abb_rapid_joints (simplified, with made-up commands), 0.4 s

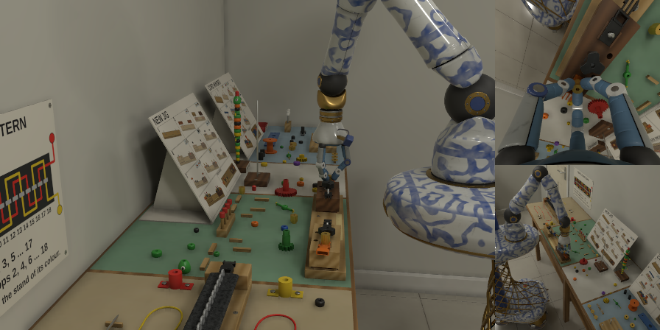R joints 4 32 -37 127 38 32 -70, 353 -209 84, 0 0 -100, 100 1 0, 11, tips 0 -13 145, 12 6 145, -12 7 145. Torso joints 566. Base. Camera 349 1173 503, 15 -95 -27, -99 -16 -1
MoveAbsJ [3.6,32.4,-37.0,126.9,37.6,32.0,-70.0], v10, fine, tool0;
g_MoveTo 11.1;
Set_thumb [0.0,-13.2,145.3];
Set_index [12.0,6.4,145.0];
Set_middle [-11.9,6.9,144.9];
Set_torso [566.1];
Set_base [0.0,0.0,0.0];

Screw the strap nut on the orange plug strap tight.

MoveAbsJ [-6.9,37.8,-49.7,127.0,49.6,37.4,-26.7], v150, fine, tool0;
g_MoveTo 12.4;
Set_thumb [0.0,8.4,131.6];
Set_index [-15.4,-8.8,124.2];
Set_middle [14.9,-8.2,124.0];
